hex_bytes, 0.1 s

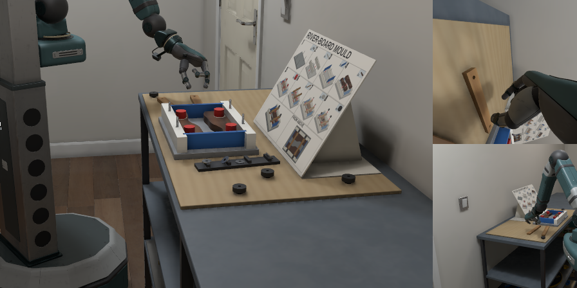R -52 460 1841, 15 74 -66, 97 0 23, 23, tips 16 20 125, 15 73 126, 7 44 74. Base. Camera 1405, 1 34 94, 100 -2 0

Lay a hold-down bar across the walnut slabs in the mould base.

8147FE84D80D809803C2A800800800800800800800800800800800800
